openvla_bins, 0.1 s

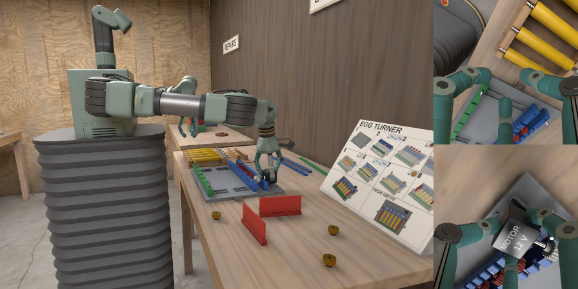R 211 108 1037, 16 95 28, -90 26 -36, 40, tips 0 -16 145, 30 17 151, -25 24 146. L -131 -51 1333, 2 98 21, 26 -20 94, 39, tips 0 27 146, 24 -14 147, -24 -14 146. Base. Camera 387, -2 -98 -21

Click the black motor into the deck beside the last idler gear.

127 129 128 127 125 128 45 128 128 128 128 128 128 128 128 128 128 128 128 128 128 128 70 128 128 128 128 128 128 128 128 128 128 128 128
